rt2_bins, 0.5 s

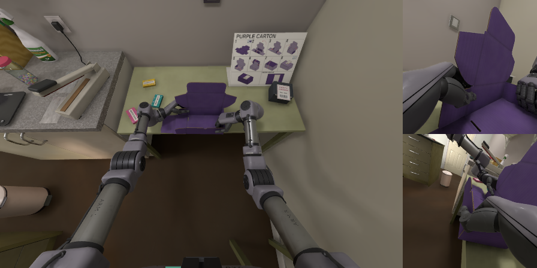R 561 -111 801, -16 20 -97, 27 95 15, 0, tips 52 70 97, 20 46 120, 5 47 121, -11 50 120, -30 56 110. L 676 80 838, -1 -87 -50, -87 26 -43, 0, tips 17 -43 124, 21 -58 125, 5 -50 123, -11 -47 119, -29 -52 109. Base. Head 0 66. Camera 219 0 1511, 41 0 -91, 0 -100 0

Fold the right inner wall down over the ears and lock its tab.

0 128 128 128 128 128 128 226 158 94 134 129 142 132 128 142 130 127 142 129 124 145 128 128 128 128 128 128 128 255 128 128 128 128 128 128 128 128 128 128 128 128 128 128 128 128 128 128 128 128
